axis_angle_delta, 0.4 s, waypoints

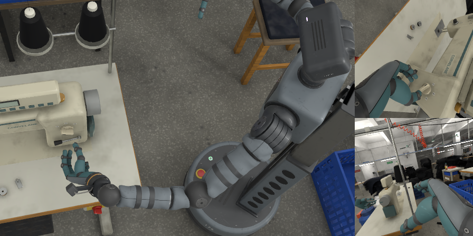R 494 -94 1078, 1 89 -46, 88 21 42, 96, tips 15 -12 123, 21 106 124, 4 106 125, -13 107 122, -28 104 102. L 530 475 936, 74 -67 -10, -31 -46 83, 31, tips 15 -24 124, 24 -70 125, 6 -70 125, -10 -40 66, -22 -39 60. Camera 173 854 2374, 9 -41 -91, -84 -52 15

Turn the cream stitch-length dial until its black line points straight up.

right position: 0.0 0.0 0.0; rotation: 0.75 -0.63 0.21 0.1
left position: 0.5 0.0 -0.9; rotation: -0.94 0.29 -0.16 3.8; gripper: 3.1; thumb: 0.0 0.0 0.0; index: 0.0 0.0 0.0; middle: 0.0 0.0 0.0; ring: 0.0 0.0 0.0; little: 0.0 0.0 0.0
